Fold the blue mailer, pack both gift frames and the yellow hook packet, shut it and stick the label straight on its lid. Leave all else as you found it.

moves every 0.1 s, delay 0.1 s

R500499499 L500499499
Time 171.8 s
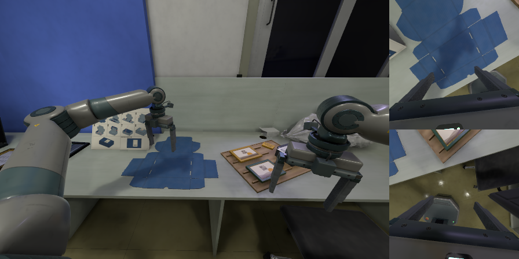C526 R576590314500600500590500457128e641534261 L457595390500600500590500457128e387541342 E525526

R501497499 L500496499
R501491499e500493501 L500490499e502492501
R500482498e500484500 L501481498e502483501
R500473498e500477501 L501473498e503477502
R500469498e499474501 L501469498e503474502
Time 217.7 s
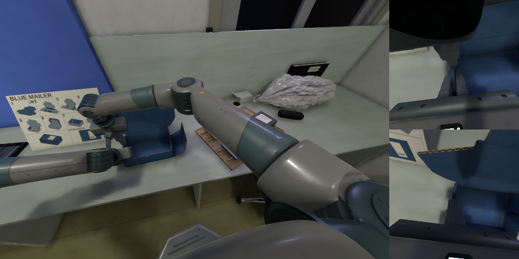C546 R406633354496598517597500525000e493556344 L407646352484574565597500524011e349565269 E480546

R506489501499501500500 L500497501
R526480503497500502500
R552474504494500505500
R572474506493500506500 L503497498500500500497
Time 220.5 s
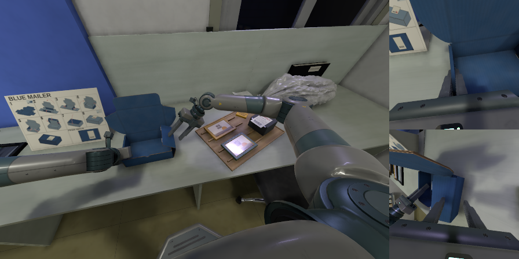C546 R469634364437576484574565518050e594577349 L407646350484574565597500524009e350564267 E480546

R476506493506500477496
R484509495508500468500
R492512497511501462497e413461521
R499513500519503463500
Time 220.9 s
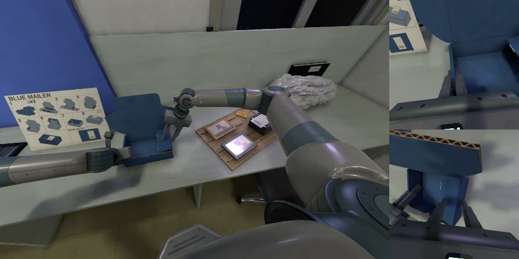C546 R461636361462592490589539522043e575570356 L407646350484574565597500524009e350564267 E480546

R503514502528504469493
R505515504533503483500
R505515504534502497494
R506515505533501505500
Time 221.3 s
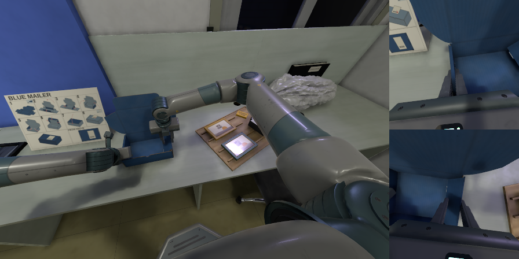C546 R462641362493598518597502524037e550559360 L407646351484574565597500524009e350564267 E480546

R505513504532500508500
R504510503529500507500
R503507502524500506500
R502504501515500503500
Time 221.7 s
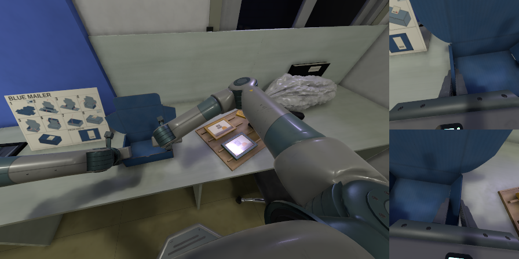C546 R462645364485581557597500524031e546564359 L407646351484574565597500524009e350564267 E480546

R503502501507500501483
R505500501
R505498500500500500491
R505497500500500499492
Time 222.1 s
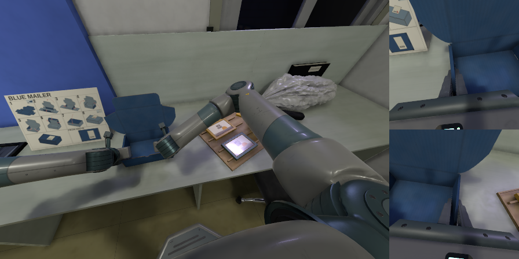C546 R463645364483574565597501524017e544567359 L407646351484574565597500524009e350564267 E480546

R504496500500500499495 L503498499
R503497500
R502498500
hold
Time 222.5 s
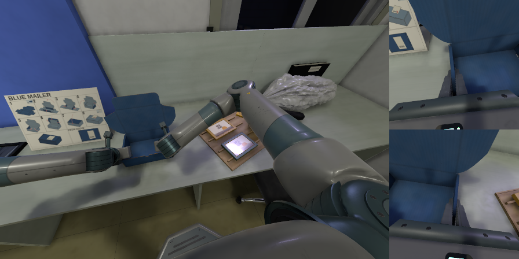C546 R464645364484574565597500524009e545566359 L407646350484574565597500524009e350564267 E480546

hold
hold
hold
L501499498
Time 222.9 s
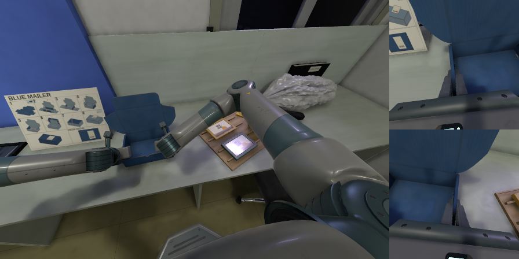C546 R464645365484574565597499524008e545566359 L407646350484574565597500524009e350564267 E480546

hold
hold
hold
R501501500 L501498499500501501519
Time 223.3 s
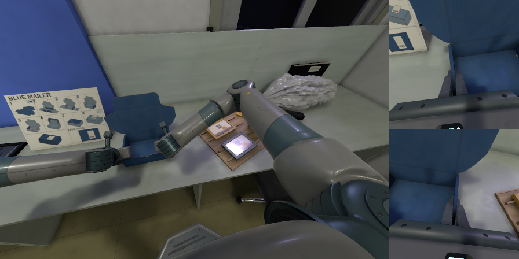C546 R464645364484574565597499525008e545566359 L407646350484575565597499524009e350564267 E480546

R501503500 L501494499
R501503499 L501478498499500500500
L501460497498500500500e496470499
L502446495496500499500e497459499
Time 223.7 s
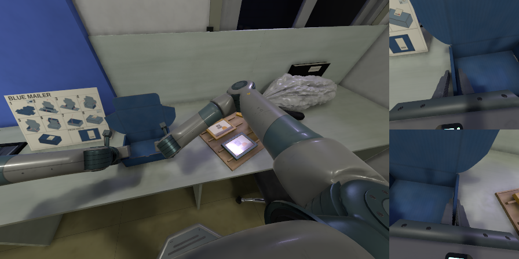C546 R464645365484574565597500524008e545567359 L407642350484575564597500524028e350563267 E480546

Re501501500 L507444494493500499500e500454501
L526458497490500498500e512460520
L547475502487500497496
L562489508485500496500
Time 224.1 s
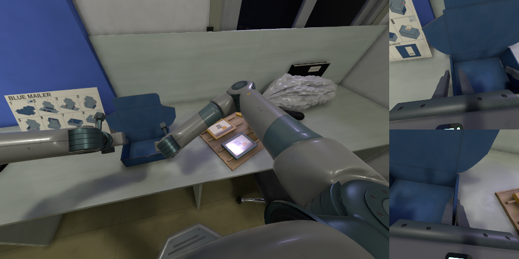C546 R464646365484574565597500524008e545567359 L412625349486581558597500524027e350548268 E480546

L566495511484500496494
L566499514484500496500e553490555
L564501517484500496492e555492551
L563503521485500496500
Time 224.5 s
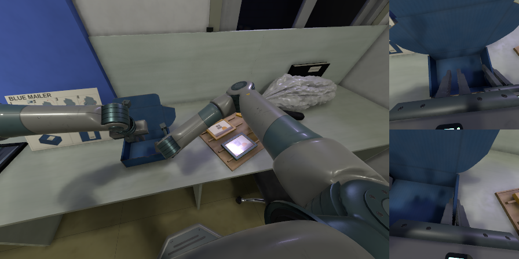C546 R464646365484574565597500524008e545567359 L432624352489590543597500524018e365543287 E480546

L561505525485500496490
L559508527486500496500
L555510528487500496500
R501501499 L538516519491501497500
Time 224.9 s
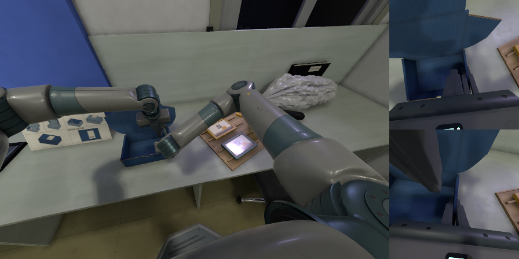C546 R464645364484574565597500524008e545567359 L456625362494597523597501524000e386542303 E480546

R500502499 L519520509e521515511
R500505499 L504523502
R500509499 L499521499
R500512499 L499518499
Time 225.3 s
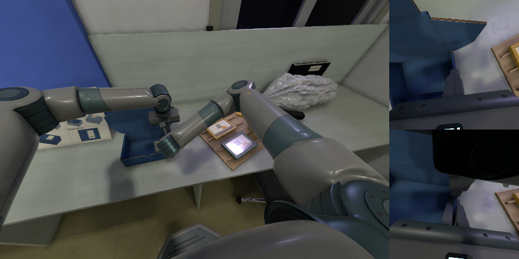C546 R464645365484574565597500524008e545566359 L463631366496599516597500524000e396547309 E480546

R500514499 L499522499
R500514499 L499523499
R500512499
hold
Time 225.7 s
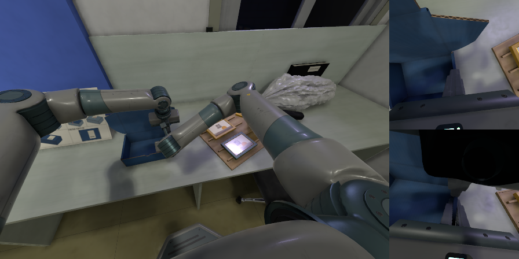C546 R464646366483574565597500524009e545568360 L463632368496598518597500524000e396549311 E480546

hold
hold
R500507499 L500502500
R500503499 L497484497499500500510
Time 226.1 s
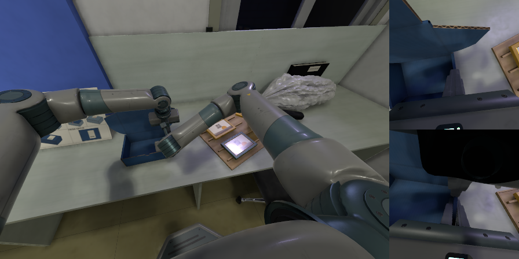C545 R464646366483574565597500524009e545568360 L463632368496598517597500524000e396549311 E480546

R500499499 L481465484495500499500e480476489
R501496502 L463449470492499498512
R508494517500498500500 L448448467491496497500
R515494533500496500500 L442456471491493497508
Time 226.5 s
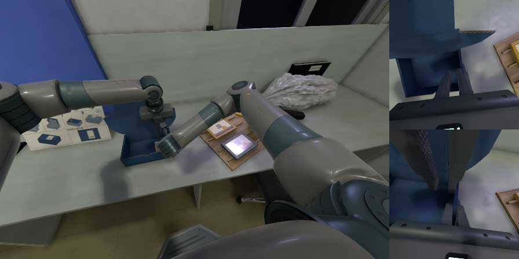C546 R464646365483574565597500525009e545567358 L455621360497599511597500524021e390542306 E480546

R520495546500494500500 L440464477493491498500
R522497550500493500500 L441470477494492499506e459486467
R522498550500493500500 L440475474495494499500e459488464
R521498546500494501500 L439479471497496499504e459489460
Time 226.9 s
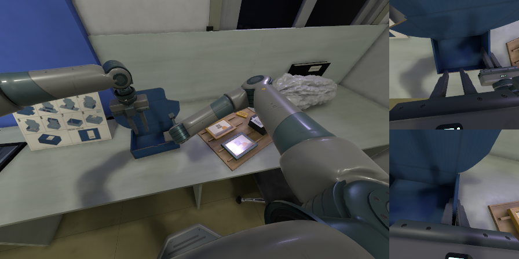C546 R470645379480575564595499531009e558562359 L437610353499600503595500533035e374536294 E480546

R514498532500496501500 L438484468
R507499515500498501519 L438486467499499500505
L438488466
R500496499 L442489467
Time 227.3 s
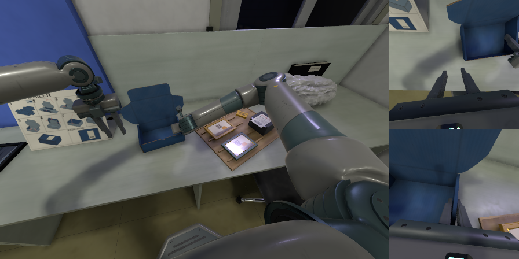C546 R476645392476575562593500536027e568559359 L413603341501600501593499536044e358533278 E480546

R500481498500500500500 L460493477
R501463497499500499500 L481496488
R503448495496500498500
R508444494493502498528
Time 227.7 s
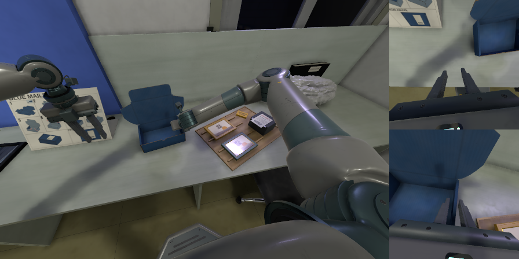C546 R476637391476575561593500537028e570555359 L400601334501600500593499536044e349534265 E480546

R530454495486510501500
R554469496481519505540e547473487
R570481498477526507524 Le502498503
R573487498477529507527
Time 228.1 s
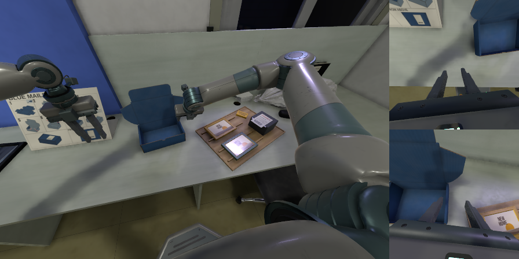C546 R488622390482584551597507522080e579541357 L400601334501600500593500536044e350534265 E480546

R569493498478532506500
R564499498479534505511
R559504499481536503500
R555508499482537502510
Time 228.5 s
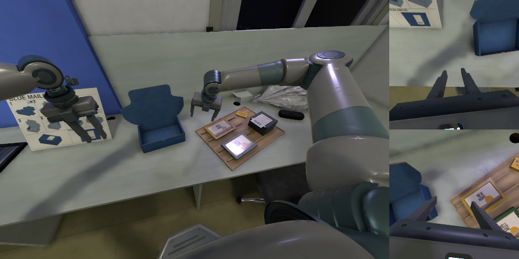C546 R512620390491595531597516480108e597539350 L399601334500600500593500536044e349534265 E480546

R552510498483537502500
R550511498483538502510
R549512498483538501500e515507492
R546511498484536501500e514505492
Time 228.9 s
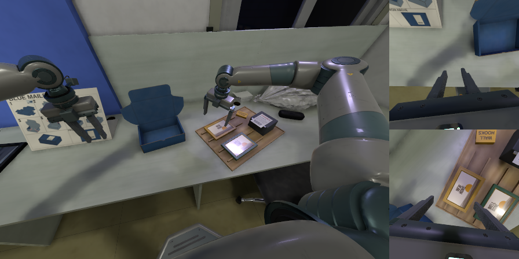C546 R530624390499599512576509436128e606542346 L399601334500600500593500536044e349534265 E480546

R532507499489525500500
hold
R504500499
hold
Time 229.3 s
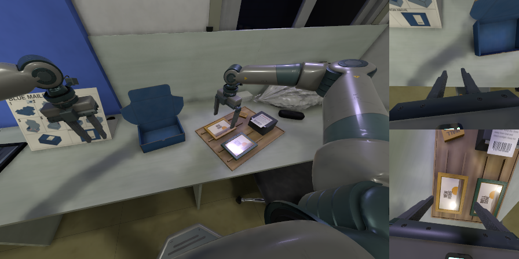C546 R540626389500600500556500417128e610543343 L399601334500600500593500536044e349533265 E480546

hold
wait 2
R499499498
hold
hold
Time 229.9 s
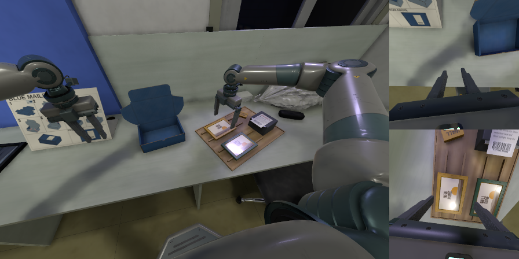C546 R540626389500600500556500417128e610543343 L399601334500600500593500536044e349533265 E480546

hold
R496522506
R494544512500499500500
R494552511
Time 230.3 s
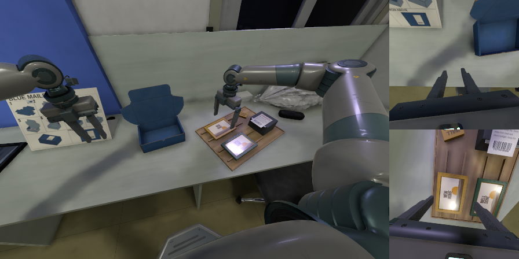C546 R540628390500600500556500417128e610544344 L399601334500600500593500536044e349534265 E480546

R497542506
R499527501
R500516499
R500508498
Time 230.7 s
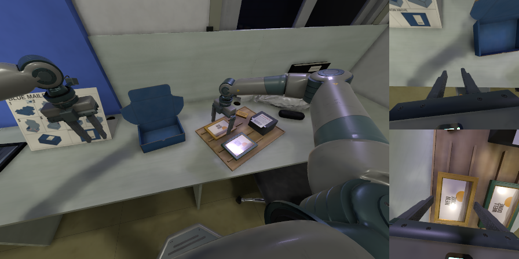C546 R538644393500600499556499417128e606551346 L399601334500600500593500536044e349533264 E480546

R500503499
hold
hold
hold
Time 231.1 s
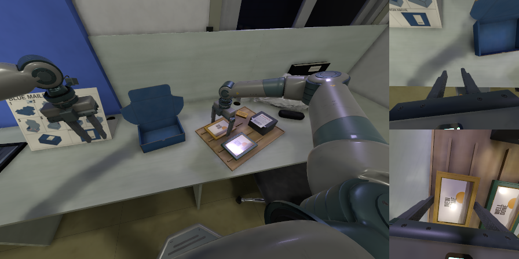C546 R538647393500600500556500417128e605553347 L399601334500600500593500536044e349533265 E480546

hold
hold
hold
L499499499
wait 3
R500499499501500500487
hold
hold
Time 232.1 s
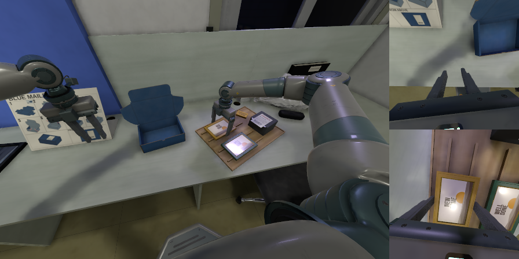C546 R538647393500600500556500417123e605553347 L399601334500600500593500536044e349534265 E480546

R500499499500500500500
R500497499
R500488499
R499476499e499488500
R496459498e499479500
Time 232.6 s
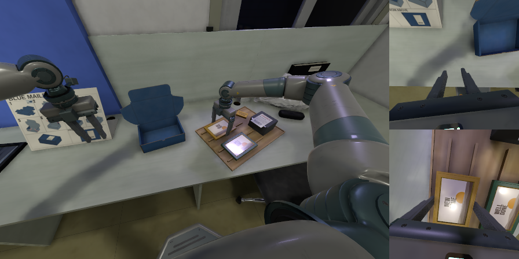C546 R539646393500600500556500417119e606552346 L399601334500600500593500536044e349534264 E480546

R490448496500501500500
R477449493500504500500
R464459491500506500500
R450475487500507500500
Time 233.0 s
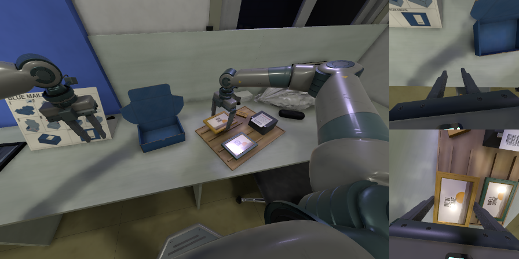C546 R536632392500600500555501417119e605544346 L399600334500600500593500536044e349533265 E480546

R441486486500508500500
R434493484500509500500
R430498483500510500500e442496521
R427500483500509500500e438497519
